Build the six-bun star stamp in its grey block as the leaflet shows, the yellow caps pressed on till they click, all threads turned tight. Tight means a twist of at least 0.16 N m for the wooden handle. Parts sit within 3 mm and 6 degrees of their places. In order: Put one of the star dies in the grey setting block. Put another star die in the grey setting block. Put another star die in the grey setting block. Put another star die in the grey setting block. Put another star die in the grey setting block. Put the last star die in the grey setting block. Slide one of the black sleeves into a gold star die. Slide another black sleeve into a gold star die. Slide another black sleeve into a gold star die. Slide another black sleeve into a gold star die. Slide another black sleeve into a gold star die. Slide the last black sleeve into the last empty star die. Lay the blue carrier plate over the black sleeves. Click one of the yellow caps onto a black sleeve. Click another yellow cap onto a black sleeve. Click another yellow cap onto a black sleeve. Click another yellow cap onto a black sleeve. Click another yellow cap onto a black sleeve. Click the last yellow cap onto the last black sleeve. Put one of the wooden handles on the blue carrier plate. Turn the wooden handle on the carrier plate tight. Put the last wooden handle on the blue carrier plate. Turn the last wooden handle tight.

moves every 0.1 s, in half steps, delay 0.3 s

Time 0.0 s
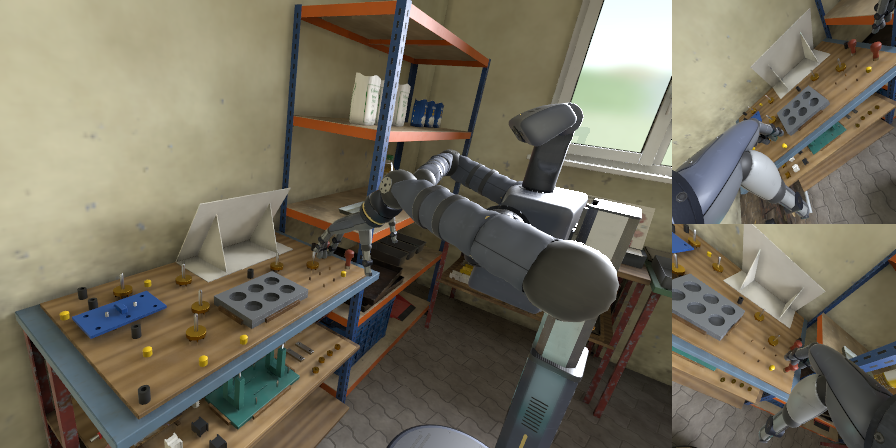C519 R544595511500600500424500565096t515488623i521606624m504606625r487607622l472604602e605539564 L514583427500600500576500435096t515512623i521394624m504394625r487393622l472396602e572541341

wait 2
Li501500500r500511501l500502501
Li502500500m501500500r500542494l502524507
Li502500500m502500500r502563467l506554496
Lr503551448l507561468
Ll505539455
Ll501511465
Ll500499484
Lr500499495l500499494
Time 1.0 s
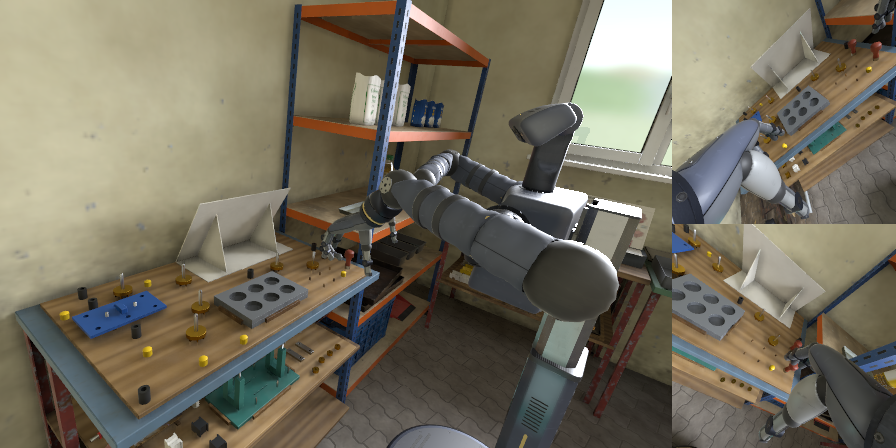C519 R544595511500600500424500565096t515488623i521606624m504606625r487607622l472604602e605539564 L514583427500600500576500435096t515512623i523395624m505394625r488450603l476437606e572541341

B500500503
B500500511
B500500523
L500500498 B500500534
L501500496 B500500544
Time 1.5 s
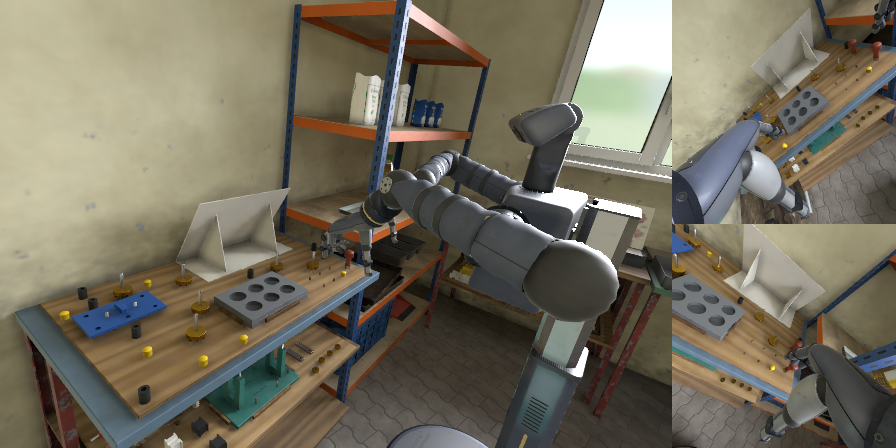C519 R544595511500600500424500565096t515488623i521606624m504606625r487607622l472604602e605539564 L514583427500600500576500435096t515512623i523394624m506394625r490460567l478461560e572541341

B500500553
R500500498 B500500561
R500500498 B500500567
L500500498 B500500572
B500500576
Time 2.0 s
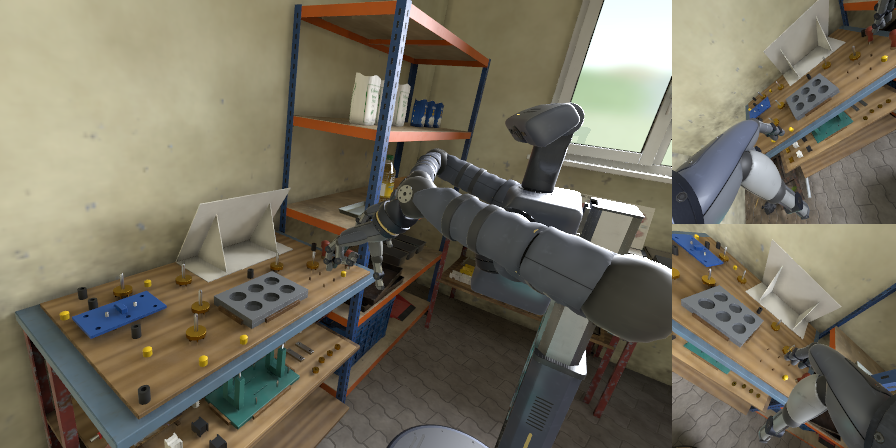C519 R537595497500600500416500554096t515488623i521606624m504606625r487607622l472604602e590539558 L519583410500600500584500446096t515512623i523394624m506394625r490460566l478461560e588541333

R500498498 B500500578
B500500578
B500500577
B500500575
B500500570
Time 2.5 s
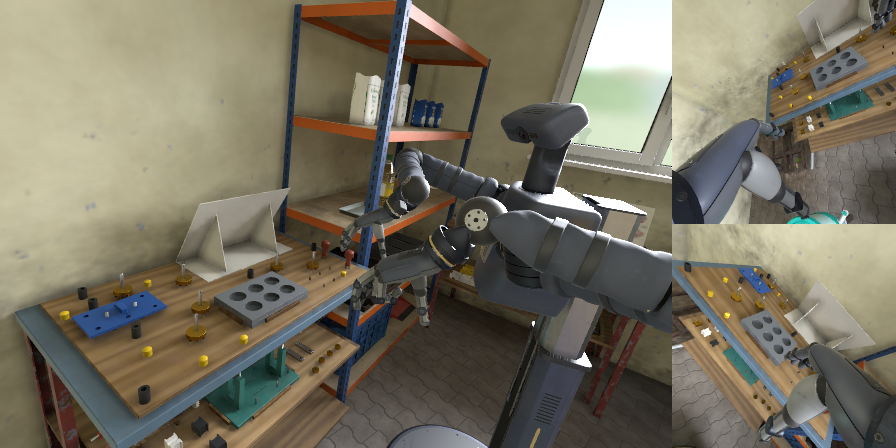C519 R529595471500600500405500532096t515488623i521606624m504606625r487607622l472604602e562539541 L533583382500600500595500468096t515512623i523394624m506394625r490460566l478461560e623541324

B500500564
B500500556
B500500548
R499500504 B500500538
B500500528
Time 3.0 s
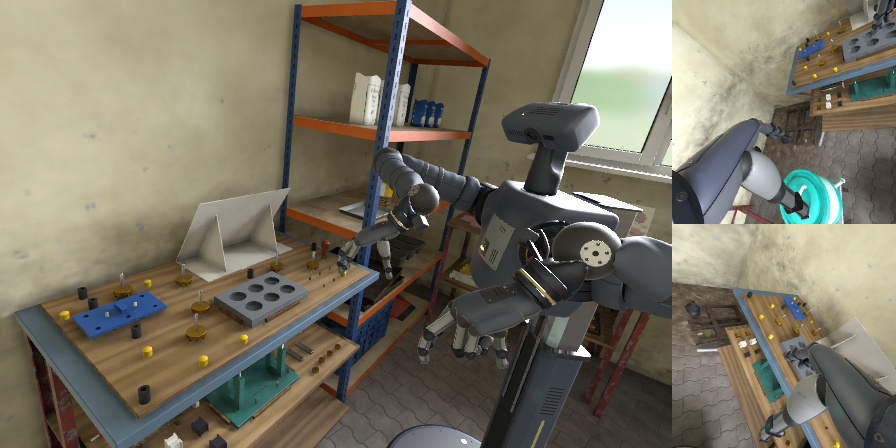C519 R528595440500600500400500504096t515488623i521606624m504606625r487607622l472604602e541539517 L556583356500600500600500496096t515512623i523394624m506394625r490460566l478461560e658541325

B500500517
R499500504 L497500504
B507500501
B518500499
B530500500
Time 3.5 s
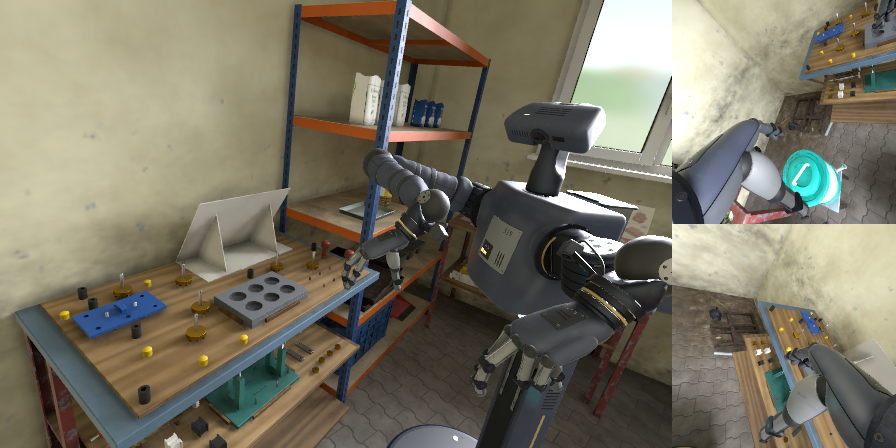C519 R531595423500600500401500489096t515488623i521606624m504606625r487607622l472604602e533539504 L572583344500600500599500511096t515512623i523394624m506394625r490460566l478461560e674541329

B540500500
B550500500
B557500500
B562500500
B564500501
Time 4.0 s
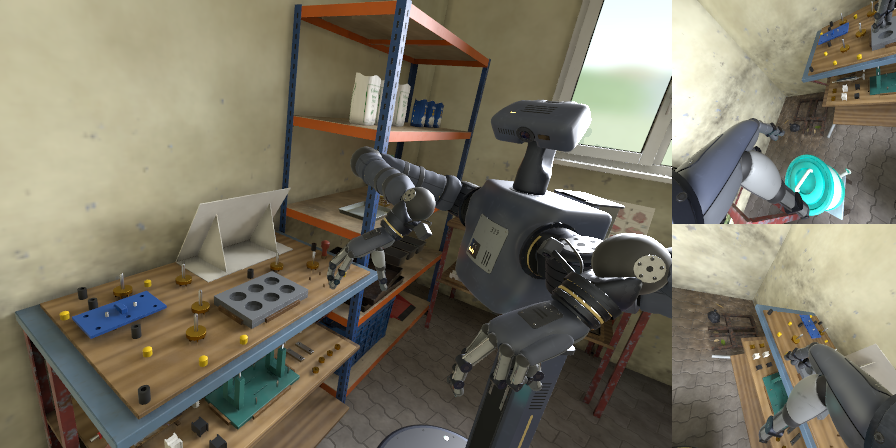C519 R519594422500600500401500489096t515488623i521606624m504606625r487607622l472604602e521539503 L561582343500600500599500511096t515512623i523394624m506394625r490460566l478461560e663541327

B564500501
B562500501
B559500501
B552500501
B543500500
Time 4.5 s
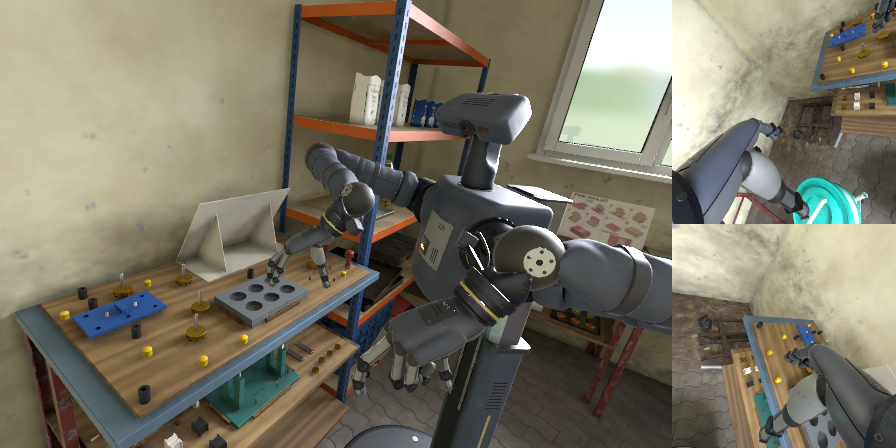C519 R486595418500600500401500489096t515488623i521606624m504606625r487607622l472604602e488539499 L527583339500600500599500512096t515512623i523394624m506394625r490460566l478461560e630540324

B533500500
B522500500
B511500500
B502500497
R506498501 B499500490
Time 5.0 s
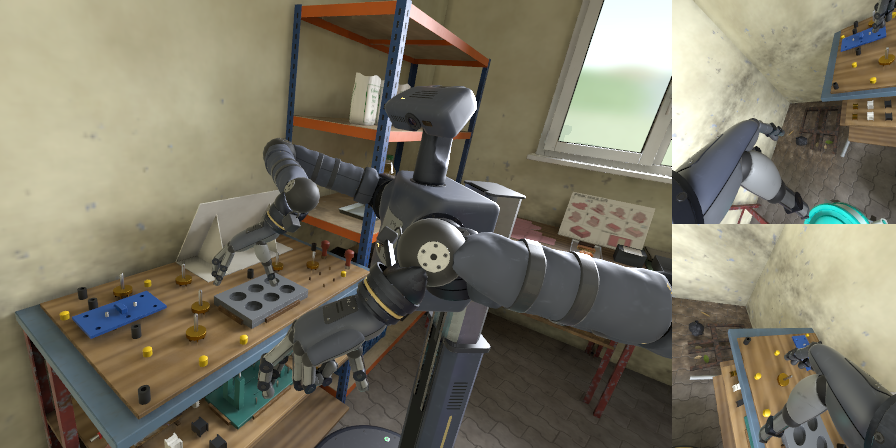C519 R459595415500600500401500488096t515488623i521606624m504606625r487607622l472604602e462539496 L501583336501600500599499512096t515512623i523394624m506394625r490460566l478461560e604540321

B499500481
B500500473
L493500503 B500500465
B500500458
B500500451
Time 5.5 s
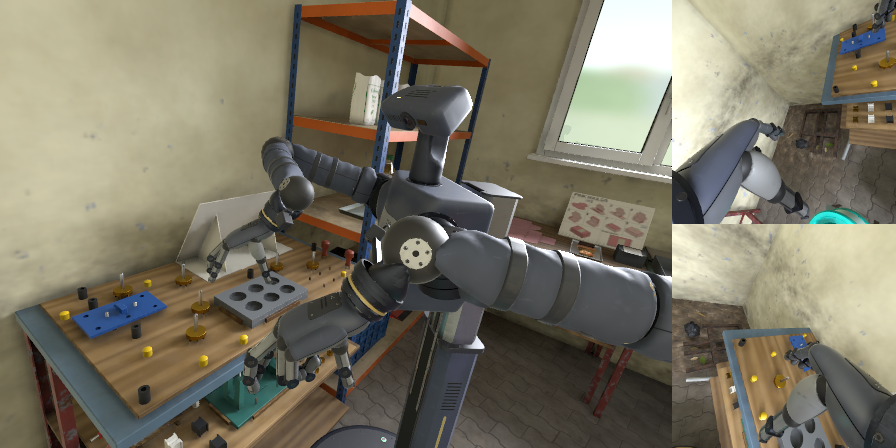C519 R457594417500600500400500491096t515488623i521606624m504606625r487607622l472604602e461539498 L497583337500600500600500509096t515512623i523394624m506394625r490460566l478461560e598540319

R502498502 B500500445
B500500439
L498500502 B500500433
R500500502 B500500428
B500500425
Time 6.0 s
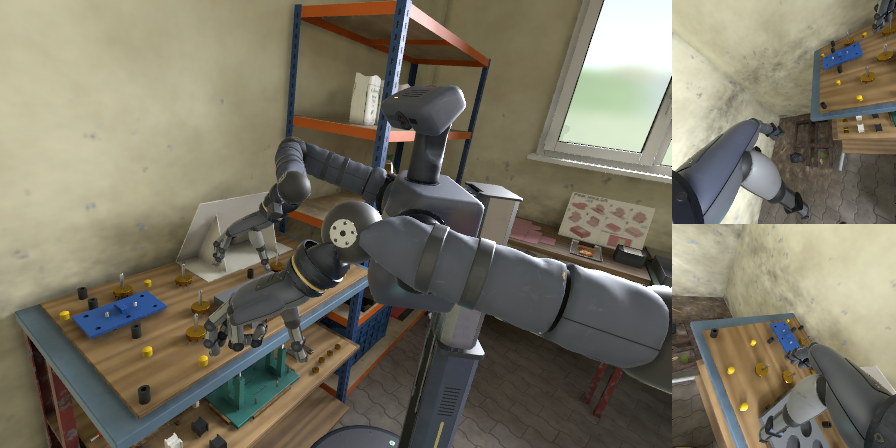C519 R454595436500600500400500508096t515488623i521606624m504606625r487607622l472604602e472539515 L480583350500600500600500492096t515512623i523394624m506394625r490460566l478461560e577540315

R502500502 B500500422
B500500419
B500500418
L500500502 B500500417
B500500417
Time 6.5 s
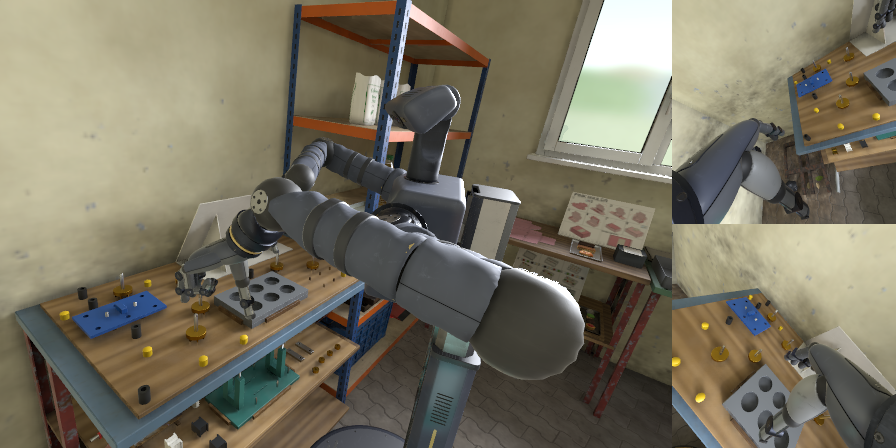C519 R455595463500600500405500532096t515488623i521606624m504606625r487607622l472604602e495539537 L459583374500600500595500468096t515512623i523394624m506394625r490460566l478461560e541540317

B500500418
B500500421
B500500423
B500500427
B500500431
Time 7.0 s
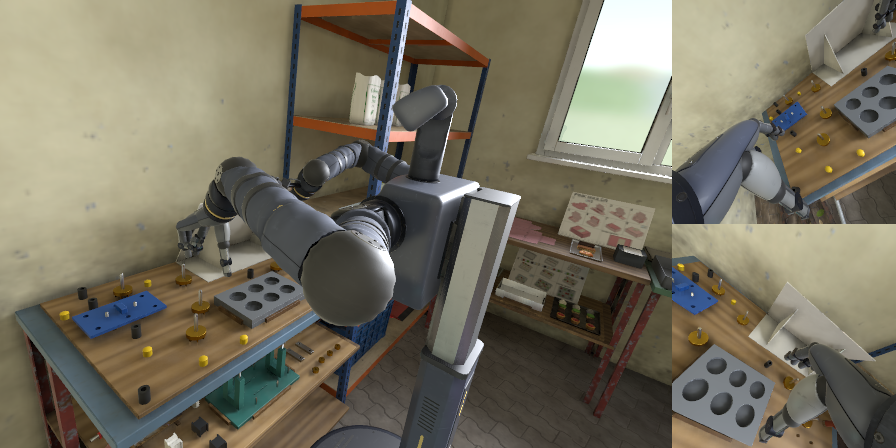C519 R468595498500600500421500562096t515488623i521606624m504606625r487607622l472604602e527539554 L442583413500600500579500438096t515512623i523394624m506394625r490460566l478461560e503540330

B500500436
B500500441
B500500448
L500498498 B500500455
B500500462
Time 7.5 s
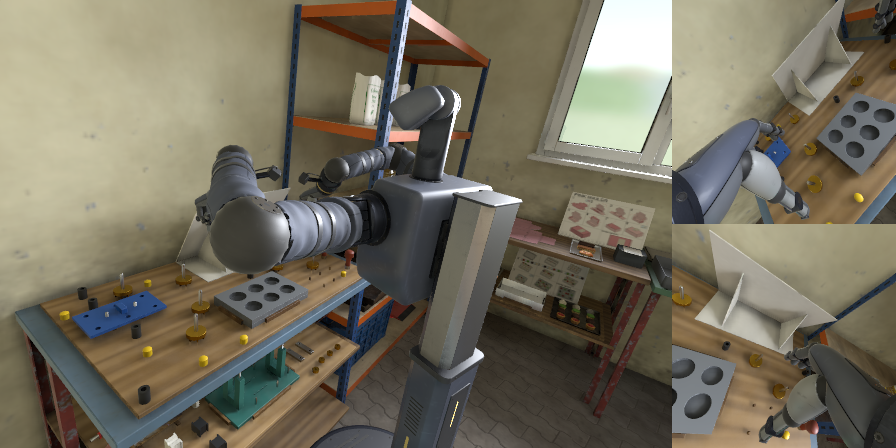C519 R487595522500600500441500581096t515488623i521606624m504606625r487607622l472604602e558539560 L439583447500600500559500419096t515512623i523394624m506394625r490460566l478461560e475540350

R498498498 L500500498 B500500470
L500500498 B500500478
B500500486
R498500498 L498500498 B500500494
hold
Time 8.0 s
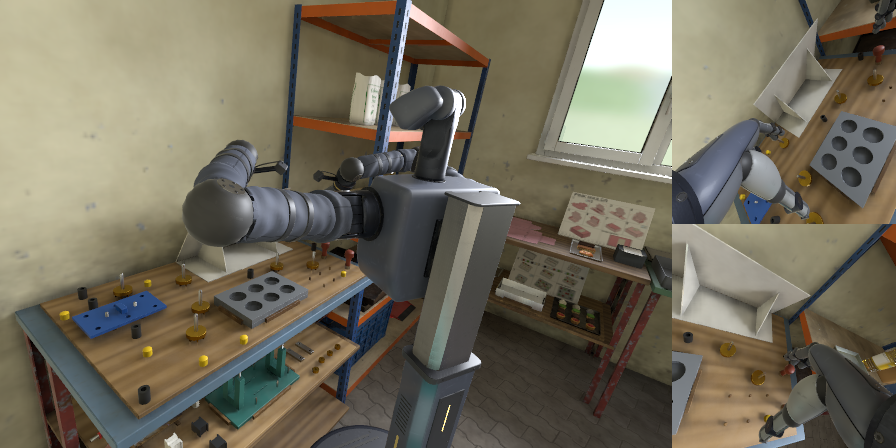C519 R501595534500600500455500589096t515488623i521606624m504606625r487607622l472604602e577539559 L441582468500600500545500411096t515512623i523394624m506394625r490460566l478461560e461540366

L500500498
hold
hold
hold
L488492510500504500500t500493501i500511501m500508500
